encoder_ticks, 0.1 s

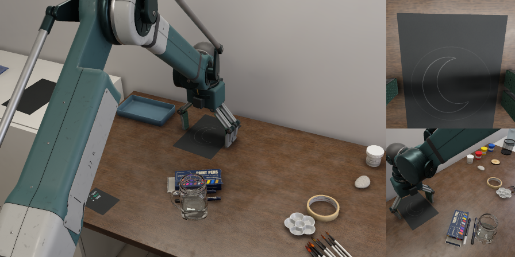R joints -55 61 131 0 90 -165, 622 845 1, 0 0 -100, 64 -77 0, 164. Torso joints 177. Camera 207 -457 1023, 22 78 -59, 95 -31 -5
1422,2742,3537,2048,3072,171,164,177

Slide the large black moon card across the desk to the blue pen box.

1422,2742,3537,2048,3072,171,124,177
